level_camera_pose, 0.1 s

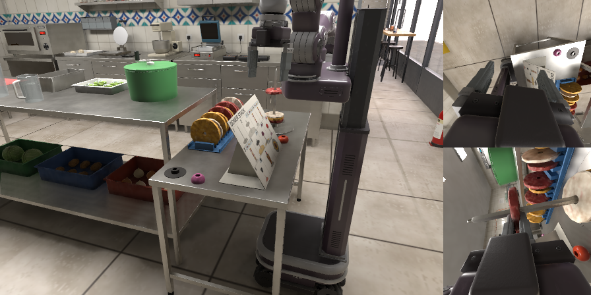R 333 405 1649, -100 5 -2, 5 100 -1, 14. L 124 159 833, -6 99 -8, -75 1 67, 94. Base. Camera 1328, -1 41 91, 100 3 0
R583601662400505498505600499014 L531540458494599492425501567094 B500500500

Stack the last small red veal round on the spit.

R583617662400506499506600499000 L531540458494599491425501567094
